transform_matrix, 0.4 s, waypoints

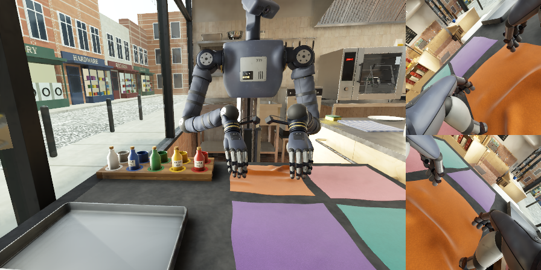R 481 -77 27, 8 0 -100, 98 19 8, 75, tips 16 2 124, 21 91 126, 4 92 125, -13 92 122, -28 93 108. L 483 107 29, 9 0 -100, -98 19 -9, 75, tips 15 -2 125, 21 -91 125, 4 -92 125, -12 -92 122, -28 -93 108. Base. Camera 1192 -116 325, -97 -12 -23, -12 99 -2
right matrix: -0.187 0.979 0.084 0.481 0.982 0.187 0.003 -0.077 -0.013 0.083 -0.996 0.027; gripper: 0.075; thumb: 0.016 0.002 0.124; index: 0.021 0.091 0.126; middle: 0.004 0.092 0.125; ring: -0.013 0.092 0.122; little: -0.028 0.093 0.108
left matrix: -0.188 -0.978 0.089 0.483 -0.982 0.189 -0.001 0.107 -0.016 -0.088 -0.996 0.029; gripper: 0.075; thumb: 0.015 -0.002 0.125; index: 0.021 -0.091 0.125; middle: 0.004 -0.092 0.125; ring: -0.012 -0.092 0.122; little: -0.028 -0.093 0.108
base: 0.000 0.000 0.000

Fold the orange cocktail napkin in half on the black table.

right matrix: -0.175 0.982 0.067 0.477 0.984 0.176 0.002 -0.079 -0.010 0.067 -0.998 0.027; gripper: 0.065; thumb: 0.016 0.009 0.125; index: 0.021 0.089 0.126; middle: 0.004 0.087 0.125; ring: -0.013 0.086 0.122; little: -0.028 0.088 0.109
left matrix: -0.208 -0.976 0.067 0.481 -0.978 0.209 -0.003 0.109 -0.011 -0.066 -0.998 0.028; gripper: 0.066; thumb: 0.015 -0.006 0.125; index: 0.021 -0.086 0.125; middle: 0.004 -0.088 0.125; ring: -0.012 -0.087 0.122; little: -0.028 -0.087 0.109
